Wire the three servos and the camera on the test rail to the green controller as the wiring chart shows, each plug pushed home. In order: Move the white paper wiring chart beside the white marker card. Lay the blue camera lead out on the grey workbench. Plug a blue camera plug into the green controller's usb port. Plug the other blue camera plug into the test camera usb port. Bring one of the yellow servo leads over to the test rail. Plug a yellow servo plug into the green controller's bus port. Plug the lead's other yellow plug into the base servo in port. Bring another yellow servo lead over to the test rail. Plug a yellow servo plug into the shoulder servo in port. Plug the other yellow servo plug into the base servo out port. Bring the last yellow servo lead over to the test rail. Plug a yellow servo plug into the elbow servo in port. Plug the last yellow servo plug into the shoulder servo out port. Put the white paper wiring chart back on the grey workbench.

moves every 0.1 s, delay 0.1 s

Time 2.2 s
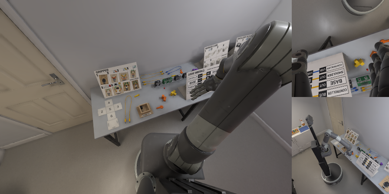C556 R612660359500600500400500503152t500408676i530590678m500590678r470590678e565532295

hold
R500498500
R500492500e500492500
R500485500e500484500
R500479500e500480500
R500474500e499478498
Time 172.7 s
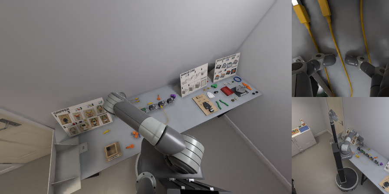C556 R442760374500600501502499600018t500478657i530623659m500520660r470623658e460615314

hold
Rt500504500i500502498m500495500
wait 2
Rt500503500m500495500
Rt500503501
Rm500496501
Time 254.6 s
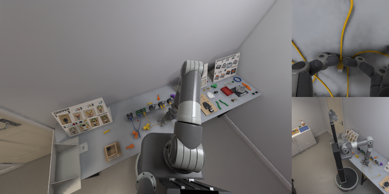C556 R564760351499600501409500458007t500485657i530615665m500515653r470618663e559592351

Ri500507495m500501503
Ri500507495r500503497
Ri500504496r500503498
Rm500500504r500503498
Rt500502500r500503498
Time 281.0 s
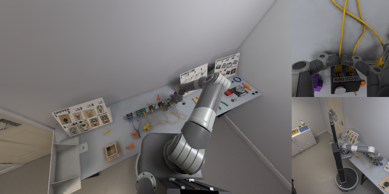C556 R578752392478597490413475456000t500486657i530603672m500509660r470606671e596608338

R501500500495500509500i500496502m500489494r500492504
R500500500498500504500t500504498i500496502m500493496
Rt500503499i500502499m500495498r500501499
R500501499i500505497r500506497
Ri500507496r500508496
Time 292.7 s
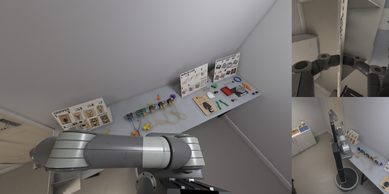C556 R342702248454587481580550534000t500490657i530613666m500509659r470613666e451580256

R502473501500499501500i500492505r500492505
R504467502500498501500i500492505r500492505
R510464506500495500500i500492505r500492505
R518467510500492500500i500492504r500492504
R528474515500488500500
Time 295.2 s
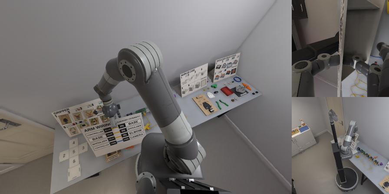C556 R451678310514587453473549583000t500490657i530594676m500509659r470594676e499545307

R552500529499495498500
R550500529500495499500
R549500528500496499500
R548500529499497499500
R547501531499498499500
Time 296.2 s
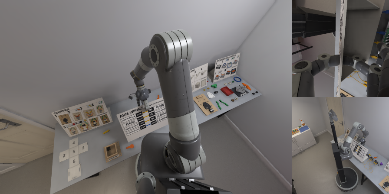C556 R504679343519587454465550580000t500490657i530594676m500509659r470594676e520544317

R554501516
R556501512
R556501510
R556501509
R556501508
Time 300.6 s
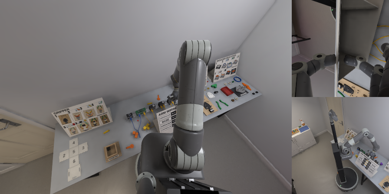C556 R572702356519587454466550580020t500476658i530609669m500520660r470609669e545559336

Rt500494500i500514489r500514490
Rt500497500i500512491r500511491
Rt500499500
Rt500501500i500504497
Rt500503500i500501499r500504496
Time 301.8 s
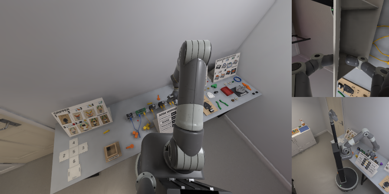C556 R572701356519587454466550580021t500476658i530624657m500521660r470622660e545559335

R495479512
R494473514t500501499
R494472515
R495477512t500500499
R496484509t500499500
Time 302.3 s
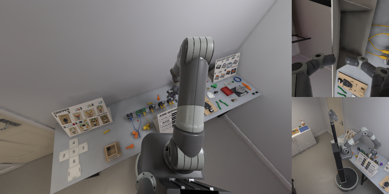C556 R569689363519587454466549580020t500478658i530624657m500521660r470622660e543553331

R498491505
hold
hold
hold
hold
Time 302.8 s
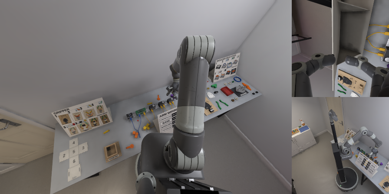C556 R569686365519587454466550580021t500477658i530624657m500521660r470622660e543553331

R494497500501497501500t500495500m500505501
R486494501503492503500t500486502m500514501
R474489502505484507500t500486501m500514502
R463484501507477510500
R455479502509472512500
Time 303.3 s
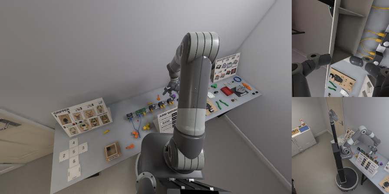C556 R558681365520592465444540572046t500465659i530624657m500534661r470622660e541545323

R450477503510469513500
R448477504511468514500
R449478504511468514500
R455479503509471513500
R461482503508475511500
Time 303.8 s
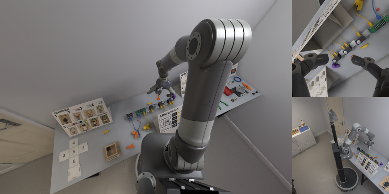C556 R530669368509599493405510530050t500462659i530624657m500535662r470622660e540532303

R473488503506483508500
R484493502503490506500
R492497501501495504500
hold
hold
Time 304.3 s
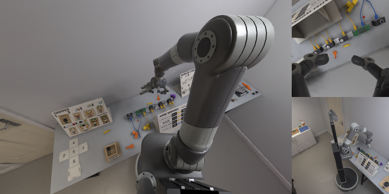C556 R521665369500600500401500511050t500462659i530624657m500535662r470622660e541530298

hold
hold
hold
hold
hold
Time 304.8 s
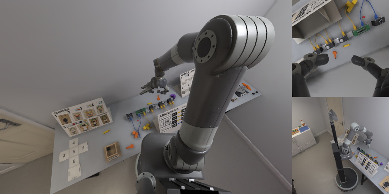C556 R521665369500600500401500512050t500462659i530624657m500535662r470622660e541530298

hold
hold
hold
hold
hold
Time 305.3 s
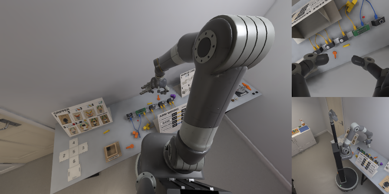C556 R521665369500600500401500512050t500462659i530624657m500535662r470622660e541530298

done
